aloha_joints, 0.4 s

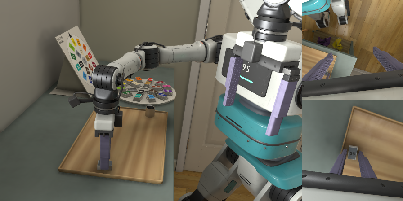R joints 86 6 -82 57 -97 94 71, 564 -35 34, -1 0 -100, -35 -94 0, 37. L joints 142 52 -101 114 -49 105 -116, 320 222 285, 0 0 -100, 0 100 0, 128. Torso joints 270. Base. Camera 760 633 551, -40 -82 -41, -91 40 8
[2.470, 0.911, -1.755, 1.983, -0.849, 1.832, -2.021, 1.00, 1.501, 0.104, -1.439, 0.993, -1.690, 1.639, 1.234, 0.29, 0.270, 0.000, 0.000, 0.000]

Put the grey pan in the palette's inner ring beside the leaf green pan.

[2.470, 0.910, -1.755, 1.983, -0.849, 1.832, -2.021, 1.00, 1.491, 0.105, -1.448, 1.000, -1.702, 1.625, 1.241, 0.17, 0.270, 0.000, 0.000, 0.000]
